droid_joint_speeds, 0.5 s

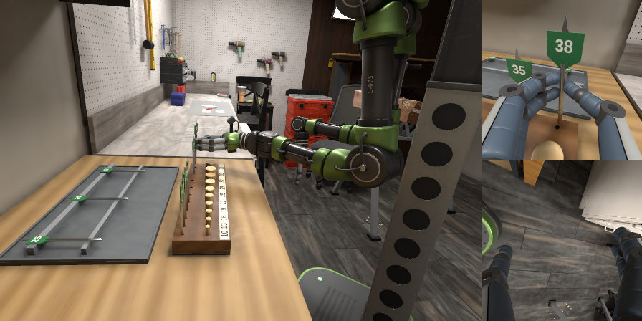R joints 5 -10 100 12 -106 19, 416 -230 691, 37 -5 -93, 84 -41 36, 126, tips 0 -75 146, 12 74 147, -12 74 147. L joints -14 -19 109 94 25 -2, 524 289 918, 63 78 -5, 78 -63 0, 2, tips 0 10 145, 12 -10 146, -12 -8 147. Torso joints 595. Base. Camera -89 927 1177, 53 -78 -34, -81 -58 6

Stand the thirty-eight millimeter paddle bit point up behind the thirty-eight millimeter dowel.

[0.00, 0.00, 0.00, 0.00, 0.00, 0.00, 0.00, 0.000, 0.000, 0.000, 0.000, 0.000, 0.000, 0.000, 0.000, 0.000, 0.01, 0.00, -0.02, -0.05, -0.01, 0.06, 1.00, 0.000, 0.000, 0.000, 0.000, 0.000, 0.000, 0.000, 0.000, 0.000, 0.000, 0.000, 0.000, 0.000]
